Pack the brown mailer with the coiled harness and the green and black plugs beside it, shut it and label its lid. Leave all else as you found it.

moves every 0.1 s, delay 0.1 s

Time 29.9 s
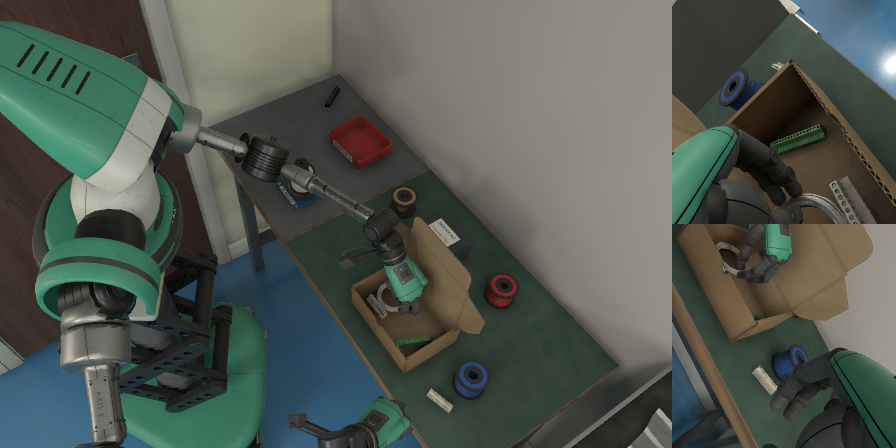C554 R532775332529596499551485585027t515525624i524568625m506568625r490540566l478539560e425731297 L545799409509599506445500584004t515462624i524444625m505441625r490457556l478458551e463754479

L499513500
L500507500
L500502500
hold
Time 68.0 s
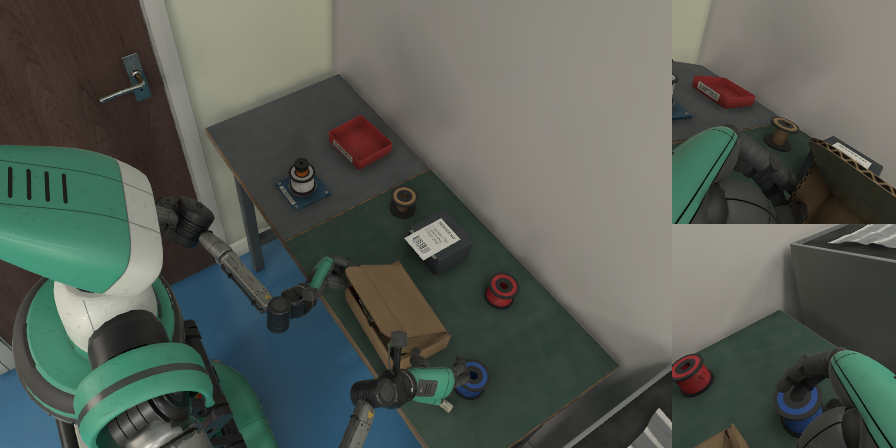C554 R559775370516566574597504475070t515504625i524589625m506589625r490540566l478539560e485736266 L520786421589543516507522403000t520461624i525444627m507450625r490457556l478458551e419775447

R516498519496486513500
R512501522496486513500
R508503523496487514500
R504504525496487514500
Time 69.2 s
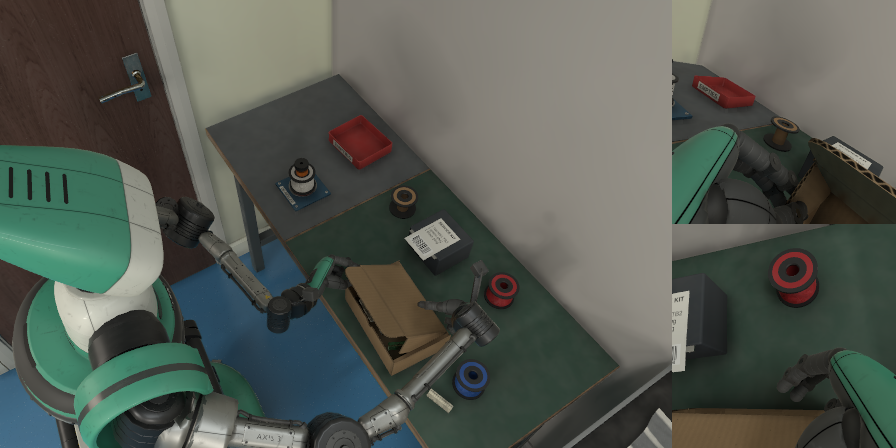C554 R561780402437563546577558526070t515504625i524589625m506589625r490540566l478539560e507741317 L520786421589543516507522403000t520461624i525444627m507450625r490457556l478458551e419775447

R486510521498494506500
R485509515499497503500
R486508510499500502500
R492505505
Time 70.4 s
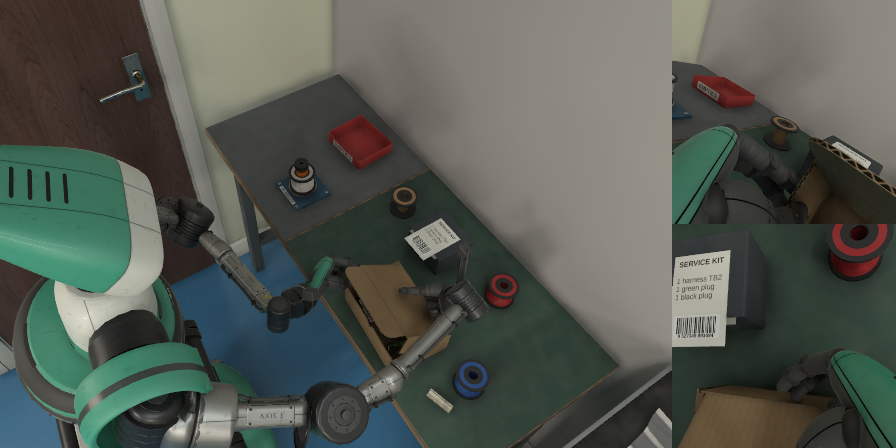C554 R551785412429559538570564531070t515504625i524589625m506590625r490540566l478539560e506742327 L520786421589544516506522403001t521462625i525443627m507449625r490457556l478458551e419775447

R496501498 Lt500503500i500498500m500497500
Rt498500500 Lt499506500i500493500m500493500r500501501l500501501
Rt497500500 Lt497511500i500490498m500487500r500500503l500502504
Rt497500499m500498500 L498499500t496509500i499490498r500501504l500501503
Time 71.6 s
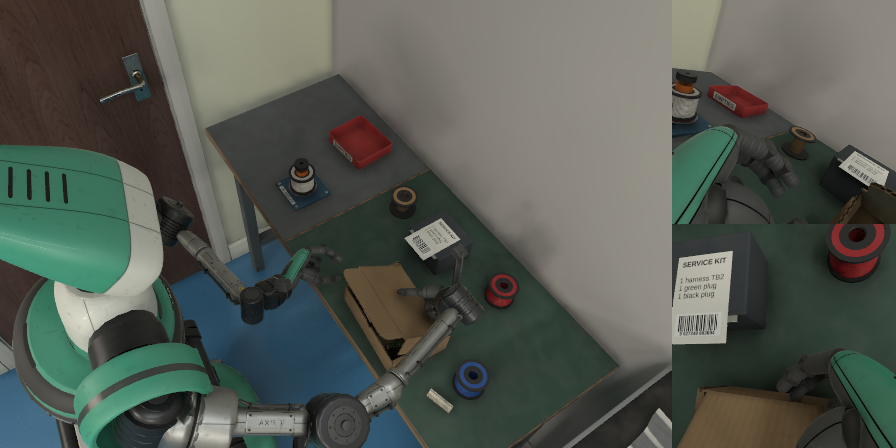C554 R551785412431560540572562532071t516504624i524589625m507590626r490540566l478539560e506743323 L505783425588544514504523403024t515473625i524433625m507434626r490460565l478461559e405779450

R497502499502500496500t495501500 L477501492508510509500
R496503498503500493500 L483502485508511510500
R495503497503500491500m500498499 L488502480508511510500
R495503497503499491500t496501500 L491500478509512510500e504496505
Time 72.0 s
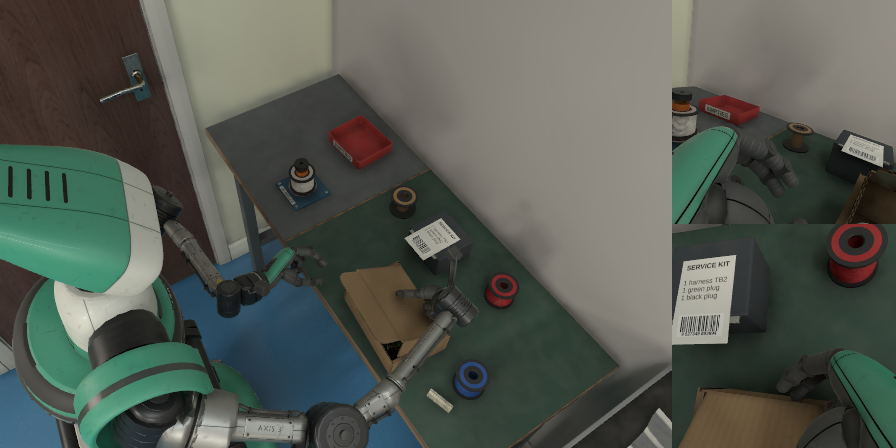C554 R550786412435564542576556533070t515504624i524589625m506590626r490540566l478539560e506744319 L496784420583555507486532406024t515473625i524433625m507434626r490460565l478461559e398777457

R495504498504499491500 L494498477509512510500e509496503
R496504499504500491500 L497496477508512510500
R497503499 L500494475508512510500
R498502499t497501500 L502493474508512510500
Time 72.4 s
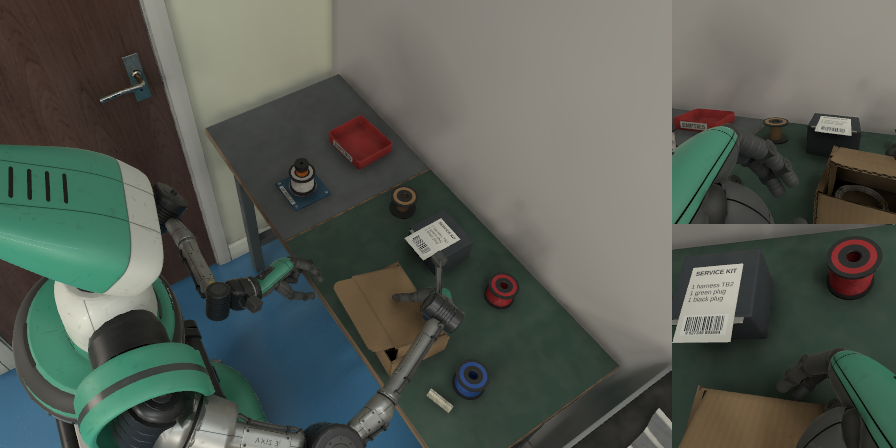C554 R549787411443569545582545536070t514504624i524589625m506589625r490540566l478539560e504747312 L494783410574567501465540415024t515473625i524433625m507434626r490460565l478461559e401776458

L504493475508512510500
Rm501498501 L506493476509512510500e522496493
L508493476509512510500e524495492
Rt498500500 L510493476508512510500e524495491
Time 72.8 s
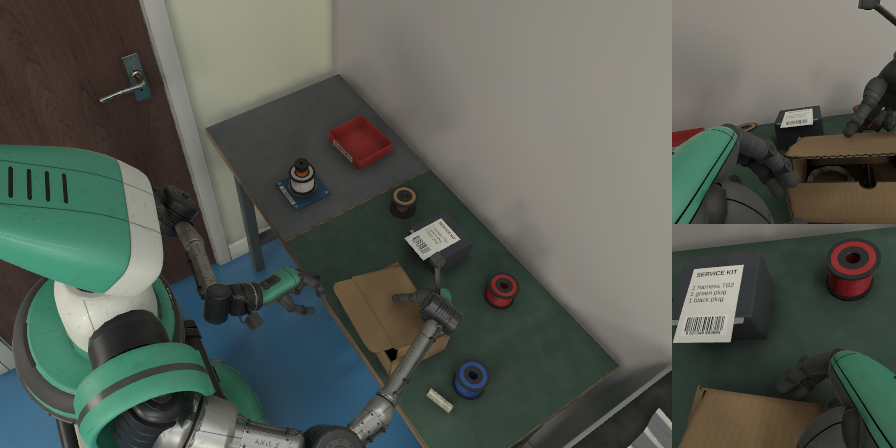C554 R549787411443569545582544536069t514505625i524589625m506589625r490540566l478539560e504747311 L496781400563577498445543428024t515473625i524433625m507434626r490460565l478461559e409775455

L513494477508512510500e524494490
Rm500499500 L514494479508512510500e525493489
L514494480507511509500e523492489
L513495482507510508500e521492489
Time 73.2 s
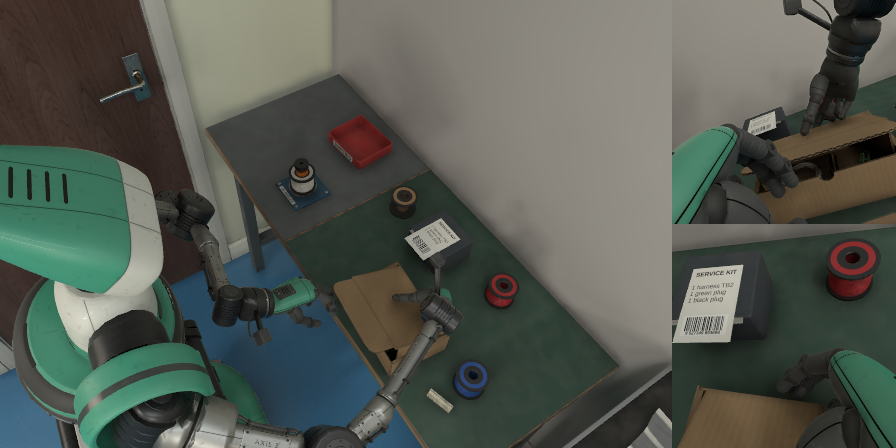C554 R549787411443569545582544536069t515505625i524589625m507589626r490540566l478539560e504747311 L501779390550586498428541444024t515473625i524433625m507434626r490460565l478461559e419773451

Rm499499499 L510496486505508506500e518491493
Rt498500499 L506497490503505505500e515491497
L503498495502503502500e509493499
L501499498
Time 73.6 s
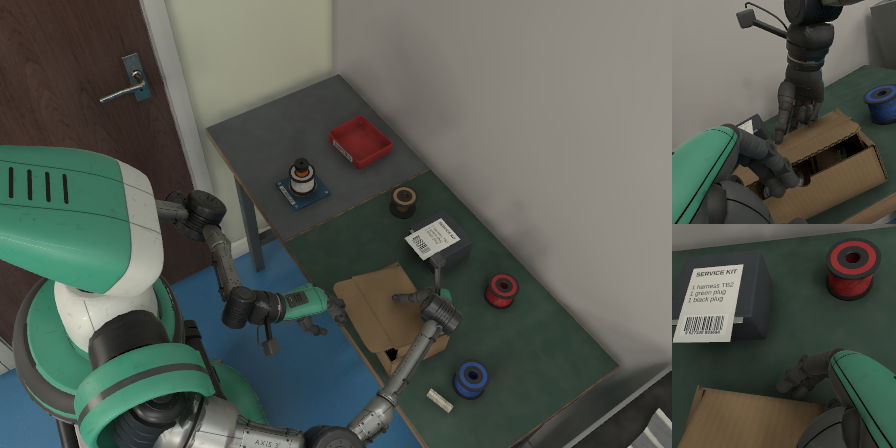C554 R549787411443569545582544536070t515505624i524589625m506589625r490540566l478539560e504747311 L504777385542591499419538455024t515473625i524433625m507434626r490460565l478461559e427769448

Rt498500500
hold
L500500501
R498502500500500499500m499499501 L503503502
R497502500500501499500t498499500 L507507503500501500500
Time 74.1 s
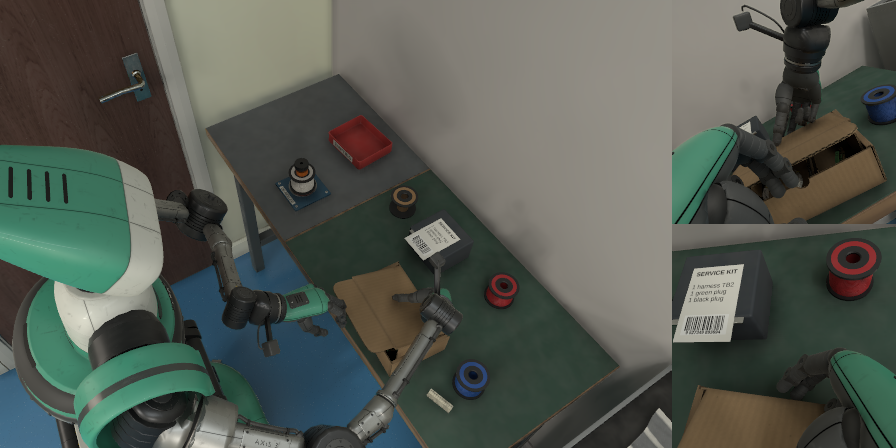C554 R549787411443569545582544536070t515505624i524589625m506589625r490540566l478539560e504747311 L505778385543590500419538455024t515473625i524433625m507434626r490460565l478461559e428768448

R498501500499501503500 L508509504
R500500500497501507500 L508509505
R503499501496501510500t500500501 L510512506501500499500m500495501
R504499502495500513500t502500500m500496500 L513515507502500497500m500491503
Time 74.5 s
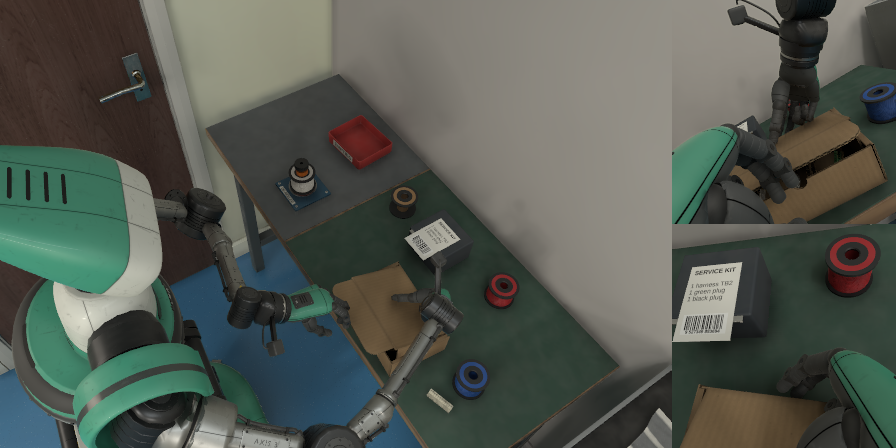C554 R548786411441567545581548534072t513504624i524589625m506592626r490540566l478539560e504747312 L507780386543590499419538456021t515473625i524433625m506441623r490460565l478461559e427768449

R504499503494500514500m499494500 L516517509503500495500m500489504
R504500502494500514500m499491500 L519517511504500493500m500485505
R502501501495500513500m498487500 L522516513504500491500i501494502m500482506
R499501501495500512500i499496500m497484500 L523512513505500489500i501493502m500479506e500497505
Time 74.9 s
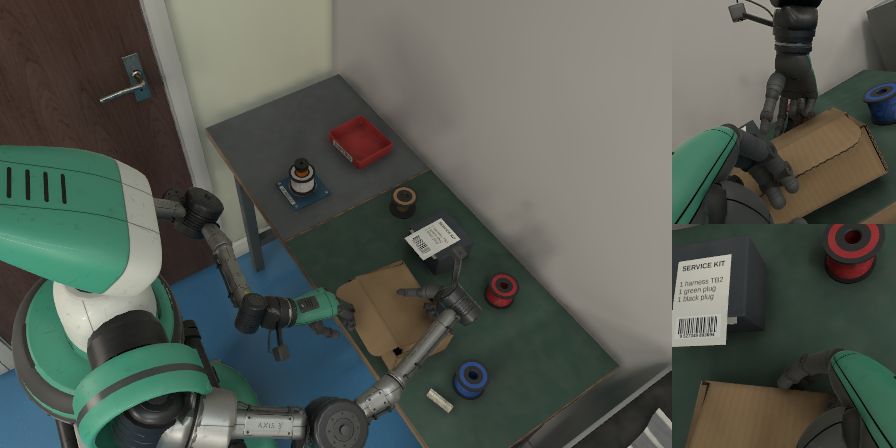C554 R551785412431560541572563530077t515504624i525593625m508599625r490540566l478539560e506743323 L512786388549587503421546459016t515473625i523438624m506445621r490460565l478461559e425769450

Rm497485500 L520509511505500489500i501495501m500481505e502496503
R499499500 L517505509505500490500i500500499m501487503
Rm498489499 L510502506503500494500
R498499499m498490499 Li500502500m501496501
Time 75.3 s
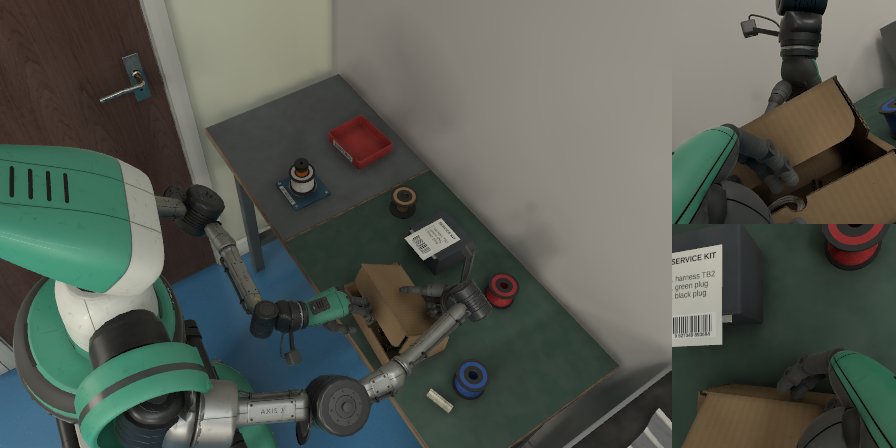C554 R551785412425555538566570527071t515504624i524589625m506590625r490540566l478539560e506740330 L520790393561578509429560462029t515473625i524431626m506427627r490460565l478461559e426768451

L501500501m500499500
Lm500501500
Lm500503499
Rm500492499 L500500500500500500500m500504499
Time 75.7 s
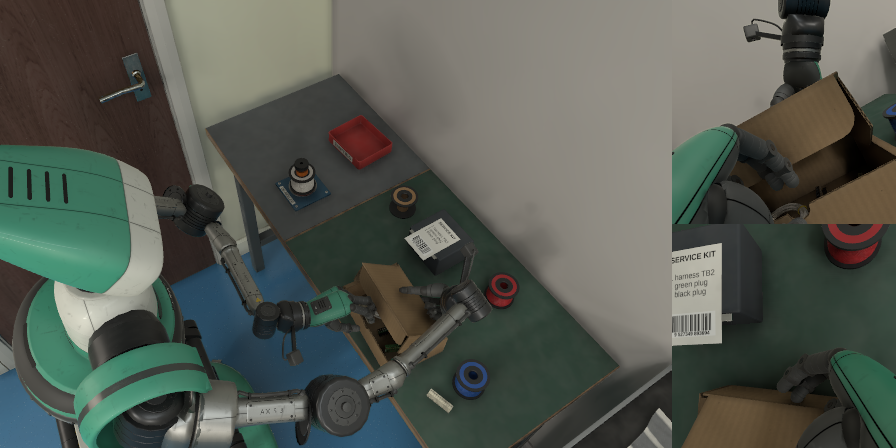C554 R551785412425554538565571527070t515504624i524589625m505588625r490540566l478539560e506740330 L521790394563577510430562463029t515473625i524433626m507425627r490460565l478461559e425768451

R497500500501500497500 L499502500m500505499
R496501499503499493500m501494500 L498503499m500504499
R495501498504499490500 L498503499m499503499
R494502498505500489500t499501500m501497500 L499502499m499502500
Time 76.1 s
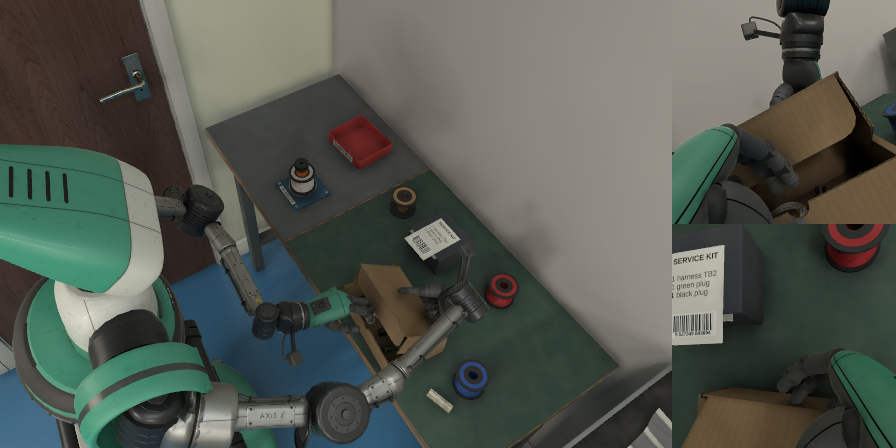C554 R551785412428557539569567529069t516504624i524589625m505586625r490540566l478539560e506742326 L521790393563577510430562463025t515473625i524433626m507432626r490460565l478461559e425769451

R493503498505500488500 L499501500
R493504498505500487500m501500500 L499501500m500498501
R494505499505500486500t497501500m500501500 L497499499m500496501
R494506499505500486500m500502500 L494498497m500494501
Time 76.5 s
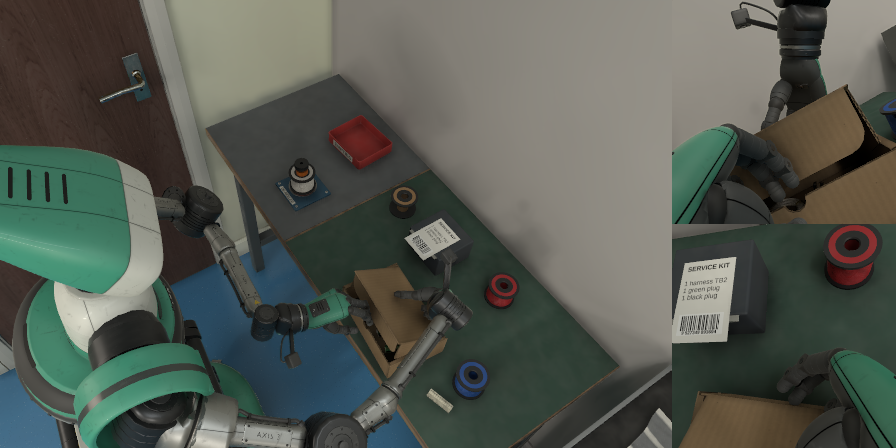C554 R549786411439566544579552533068t517504624i524589625m507584625r490540566l478539560e505746314 L520792393563577510430561463022t515473625i524433626m506438625r490460565l478461559e425769451

R495506500505500486500t496502500m499503500e494505477 L487495494
R495507500505499486500m500504500 L480492492m501492502
R496507500505499486500t495502501 L476489498m501496501
R497506499506500486500m500502500 L475485507m500501500e491497513
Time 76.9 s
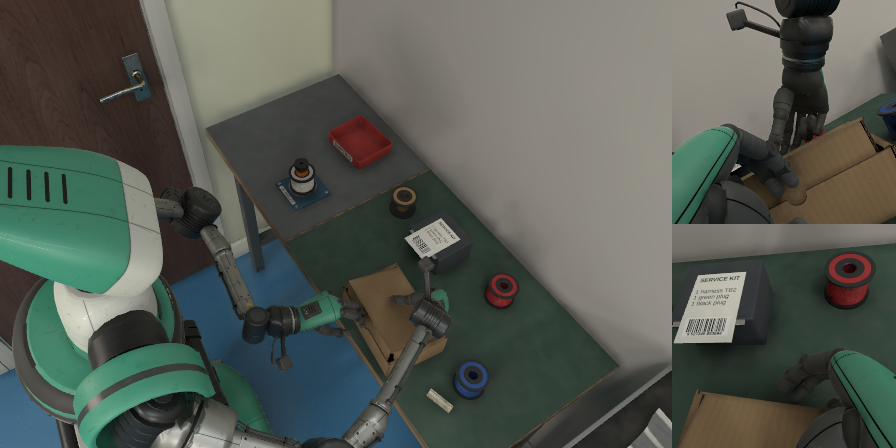C554 R548788411452573549587533537070t516503624i524589625m506587625r490540566l478539560e503748305 L515790390563577510430562463025t515473625i524433626m506432625r490460565l478461559e423770450

R497506499506500486500 L478480514e491493519
R497507499505500487500t497503500 L484478517
R498505500503500492500 L491485512
L497494505
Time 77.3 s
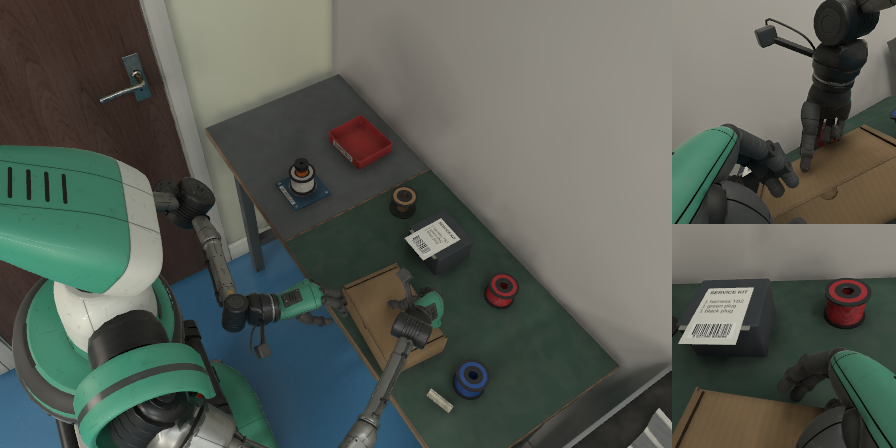C554 R547790410466576555591513539070t515504625i524589625m506589625r490540566l478539560e500751299 L506782395563577510430562463025t515473625i524433626m506433626r490460565l478461559e419768457

hold
R500504500500500499500
R500504500
Rt496502499
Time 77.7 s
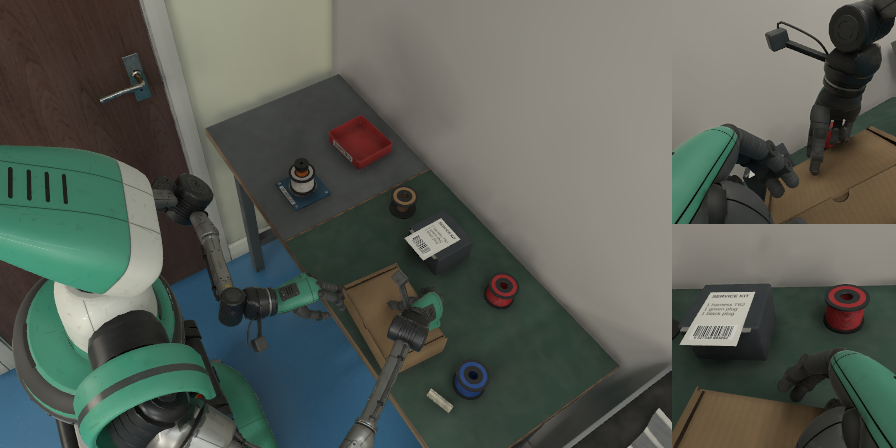C554 R547789410468576556591510539070t516504625i524589625m506589625r490540566l478539560e499751298 L505781396563577510430562463024t515473625i524433626m506433626r490460565l478461559e418768458

R501500501 L504499504500500499500
R502491502 L509499511
R505482500501500498500 L516498521499500498500
R508475496503500496500t501500500 L522497529498501496500e493487518
R510477491504499494500t503499500 L526496536498501495500e492484521
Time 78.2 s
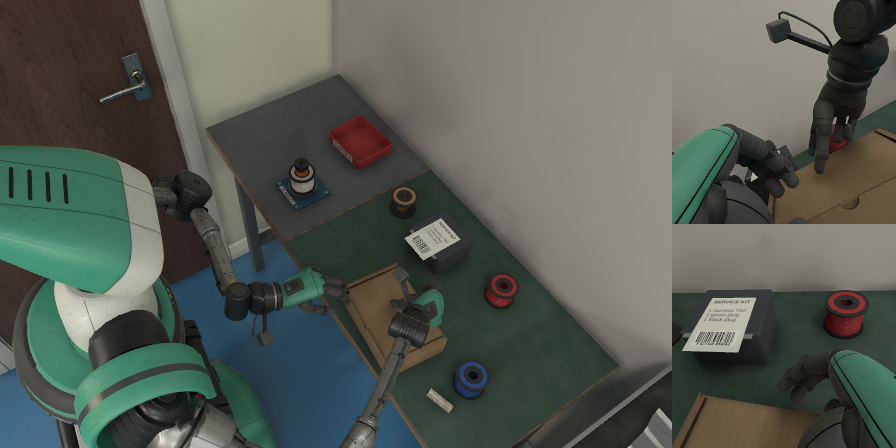C554 R548786411468576556592509539068t512506624i524589625m506589625r490540566l478539560e500750298 L509780401564576510431563463024t515473625i524433626m506433626r490460565l478461559e417766461

R513481486506498491500 L529496540498501495500e491485519
R516488482507497489500 L530497541498501495500e491487517
R518492478509497487500 L531496541498502495500e493487514
R518495476509497486500 L531496541498502495500e495488512
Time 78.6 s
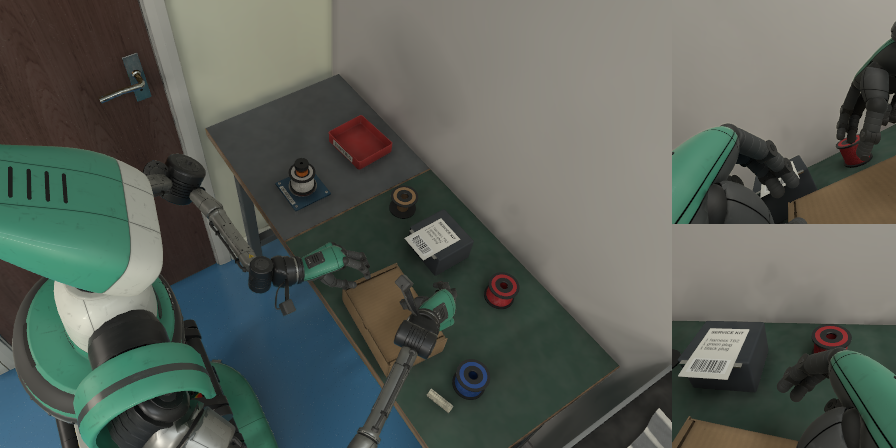C554 R554778405476575562591495542069t515505624i524589625m506589625r490540566l478539560e499748292 L520778417570571506435566462024t515473625i524433626m506433626r490460565l478461559e414760469

R517495476509497486500 L531495542497501494500e497490509
R516496478509497487500 L530496540497501494500e500492506
R516496480508497488500 L528496537498501495500
R513497484507497490500 L523497531499501496500
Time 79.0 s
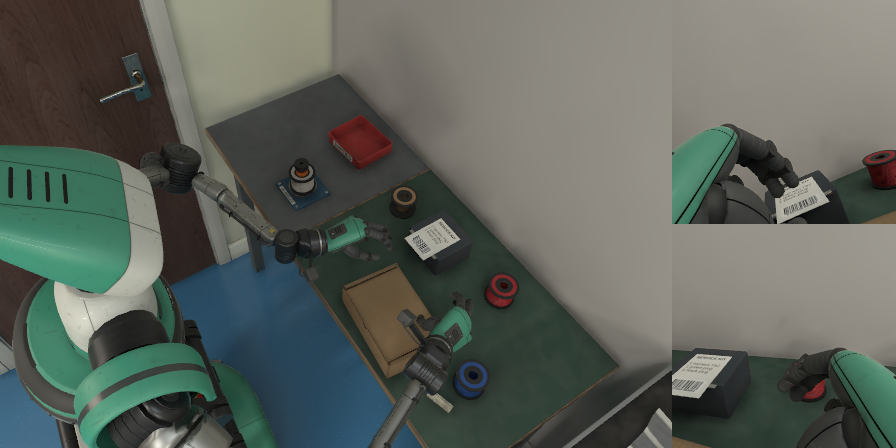C554 R562775396488569571586471543069t515505624i524589625m506589625r490540566l478539560e495747284 L534776435575566502440570461024t515473625i524433626m506433626r490460565l478461559e412756473

R510497488505498492500 L517498523499501497500
R506498492503499495500 L510498514
R502499496
hold
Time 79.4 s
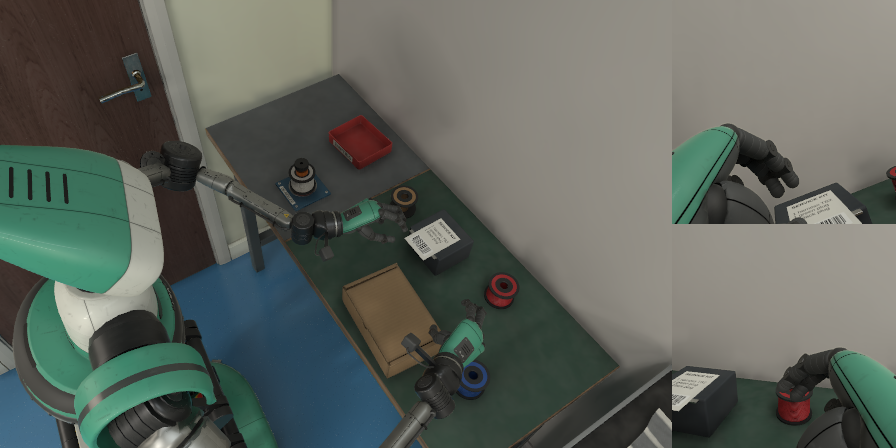C554 R567774391494565576581458542069t515505624i524589625m506589625r490540566l478539560e492751283 L541775445578563500442572461024t515473625i524433626m506433626r490460565l478461559e413755473

hold
L500500500
L501504500501500498500t500497499i499502499m500502499
L503512500502500497500t500491498i499505499m500504499r500499499l501500499
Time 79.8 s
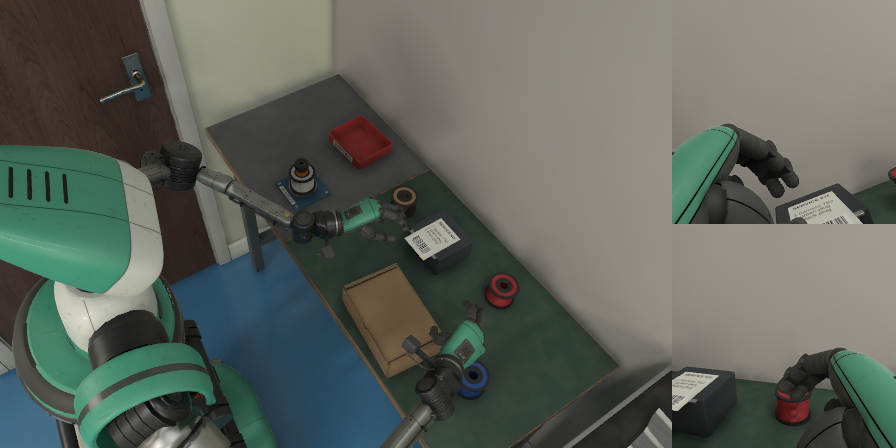C554 R567774390494565576580458542069t515505624i524589625m506589625r490540566l478539560e492752283 L541775446578562500443572461024t515473625i524433626m506433626r490460565l478461559e413755473

L504520500502500495500t500497499i500502499m500501499r500499501l501500500e502512490
L505526500503500494500t500492498i500504499m500504499r500499499l501499499e503514487
L507526499504501494500t501487496i499507498m500507498r500500497l501500498
L509522499504501494500t501485495i499508498m500507497r500500497
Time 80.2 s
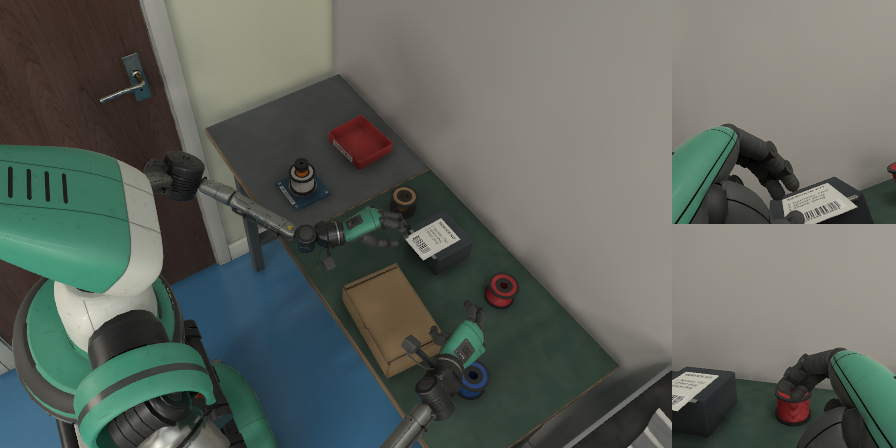C554 R567774390494565576580458542069t515505624i524589625m506589625r490540566l478539560e492752283 L544784446582557503448577464013t515465623i524438624m506437624r490459565l479461559e414759469

L511515499503500494500t499508502i500497501m500497501r500500502l500500501
L513509499503500495500r500500502l500500502
L514504499503500496500i501493502r500500502
L514501499502500497500r500500501l500500501
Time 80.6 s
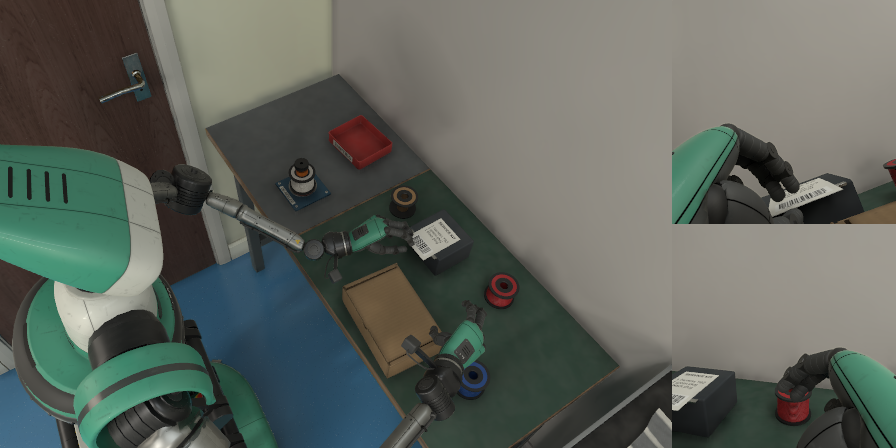C554 R567774390494565576580458542069t515505624i524589625m506589625r490540566l478539560e492752283 L549790446586550505454583469016t515468623i523437625m506436624r490460565l479461559e418764463

L510501499501500498500
hold
hold
hold
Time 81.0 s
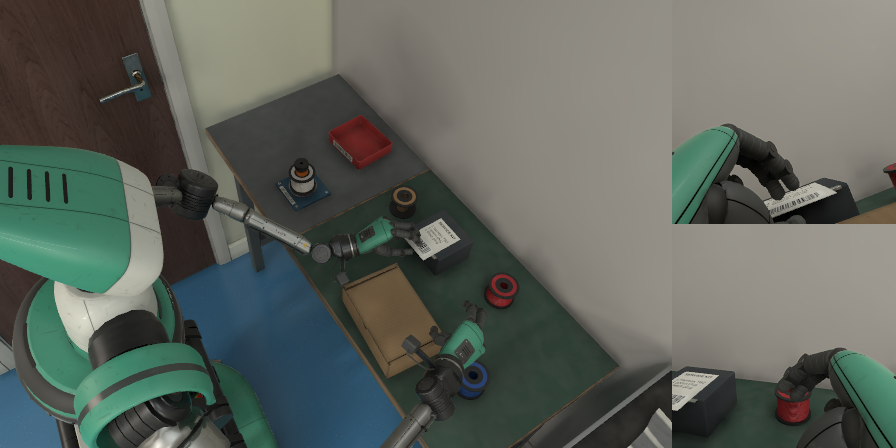C554 R567774390494565576580458542069t515505624i524589625m506589625r490540566l478539560e492752283 L552790445588548505456584470020t515471624i524436625m506436625r490460566l479461560e422764459

hold
Lt500498500i500502500m500502500
Lt500496500i500504500m500504500
Lt500496500i500505500
Lt500496500i500505500m500504500
Lt500497500i500505500m500504500
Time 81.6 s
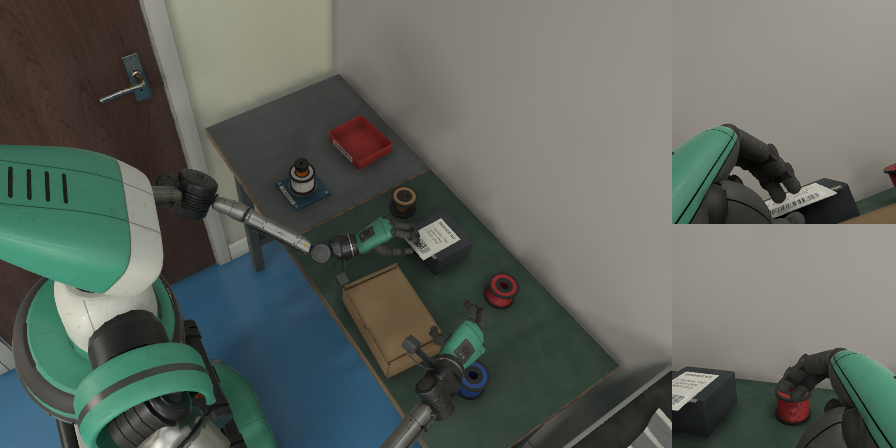C554 R567774390494565576580458542069t515505624i524589625m506589625r490540566l478539560e492752283 L552790445588548505456584470013t515467624i524440625m506439625r490460566l479461560e422764459

Lt500497500i500505500m500504500
Lt500497500i500505500m500504500
Lt500496500i500505500m500504500
Li500505500m500504500
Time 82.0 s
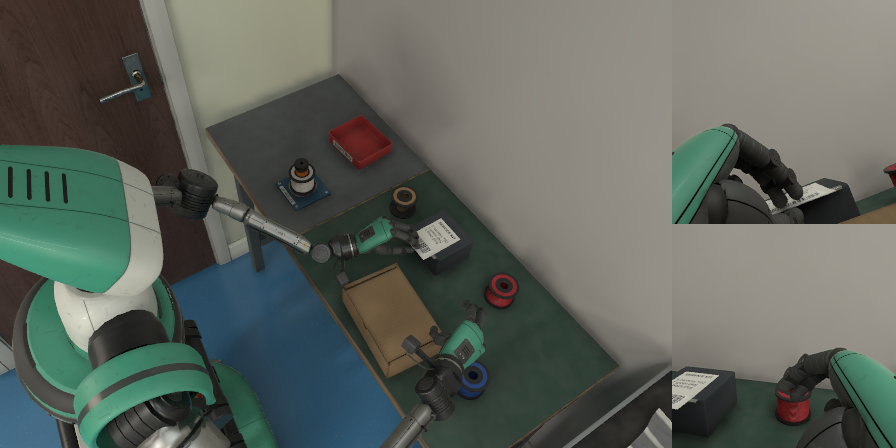C554 R567774390494565576580458542069t515505624i524589625m506589625r490540566l478539560e492752283 L552790445588548505456584470004t515464624i524446626m506444625r490460566l479461560e422764459

Lt500496500m500502500
Lt500497499i499501499m500501499
L501500500t501492497i499503498m500503498r500500498l500500498
Lt501488495i498504497m500506496r500500497l501500497
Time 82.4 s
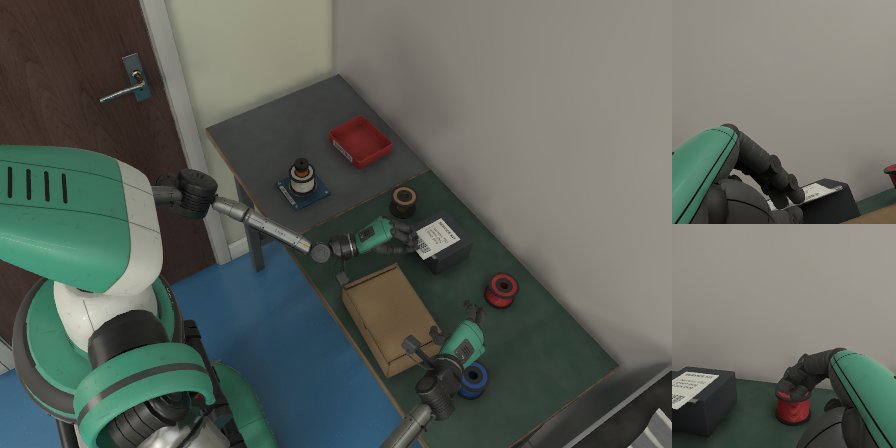C554 R567774390494565576580458542069t515505624i524589625m506589625r490540566l478539560e492752283 L552790445588548505456585470001t515462624i524449625m506445625r490460566l479461560e422764459

Lm500506497
Li499505498m499507497r500500497l501499497
Lt501491497r500500497
Ll500500498
